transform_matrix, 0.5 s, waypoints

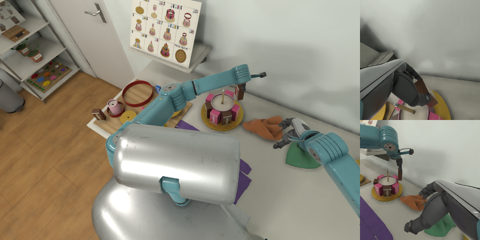R 480 -80 293, -10 41 -90, 97 23 0, 81, tips 15 -2 124, 21 95 126, 4 95 125. L 683 196 213, 19 -16 -97, -62 -79 0, 27, tips 15 -17 124, 15 -73 125, 6 -45 63. Base. Camera 12 -109 990, 35 44 -83, 65 -75 -12
right matrix: -0.204 0.974 -0.097 0.480 0.881 0.226 0.415 -0.080 0.426 -0.001 -0.905 0.293; gripper: 0.081; thumb: 0.015 -0.002 0.124; index: 0.021 0.095 0.126; middle: 0.004 0.095 0.125
left matrix: 0.763 -0.617 0.193 0.683 -0.597 -0.787 -0.156 0.196 0.248 0.003 -0.969 0.213; gripper: 0.027; thumb: 0.015 -0.017 0.124; index: 0.015 -0.073 0.125; middle: 0.006 -0.045 0.063
base: 0.000 0.000 0.000

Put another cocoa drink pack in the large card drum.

right matrix: -0.204 0.974 -0.097 0.480 0.881 0.226 0.416 -0.079 0.427 -0.001 -0.904 0.293; gripper: 0.082
left matrix: 0.761 -0.616 0.201 0.685 -0.597 -0.787 -0.155 0.197 0.254 -0.002 -0.967 0.206; gripper: 0.011; thumb: 0.016 -0.038 0.120; index: 0.018 -0.054 0.120
